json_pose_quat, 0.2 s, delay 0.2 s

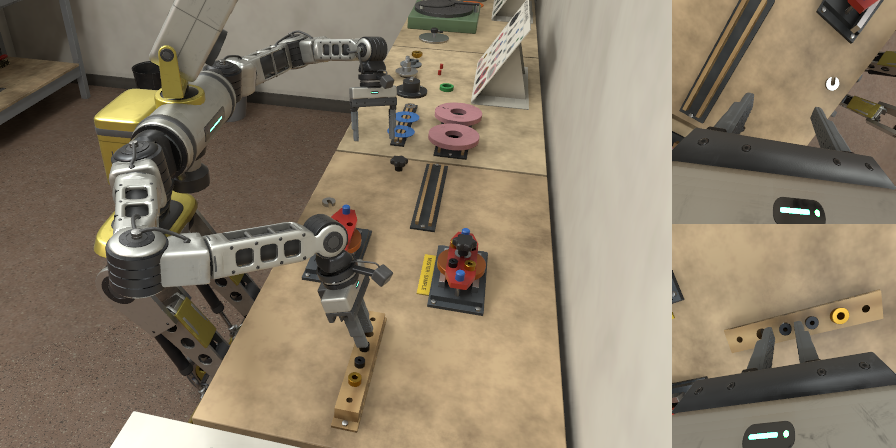R 488 -344 867, 34 -3 -94, -9 -100 0, 29. L 419 274 952, 11 -32 -94, -95 -33 0, 80. Base. Camera 582 -1145 1639, -15 82 -56, 98 18 1
{"right": {"position": [0.488, -0.344, 0.867], "rotation": [0.007, 0.984, -0.046, 0.174], "gripper": 0.029}, "left": {"position": [0.419, 0.274, 0.952], "rotation": [0.101, 0.802, -0.572, 0.143], "gripper": 0.080}, "base": [0.000, 0.000, 0.000]}

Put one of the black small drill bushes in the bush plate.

{"right": {"position": [0.488, -0.344, 0.850]}}
